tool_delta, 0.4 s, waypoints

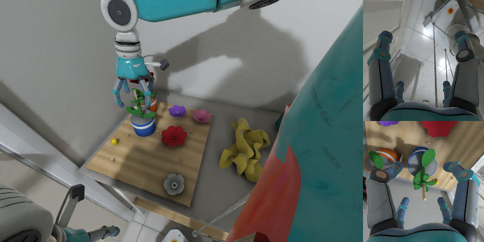R -141 259 354, -8 100 -5, -67 -9 -73, 93, tips 0 -54 124, 53 0 124, 0 52 124, -53 0 124. L -183 354 -26, -10 98 -16, 60 18 77, 126, tips 0 73 123, 73 0 123, 0 -73 123, -73 0 123. Base. Head -48 46. Camera 427, 0 72 69, 100 0 0

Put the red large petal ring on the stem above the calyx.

R518496458501501500512t500494500i507500499m500507499r493500499 L500500500 B500500500
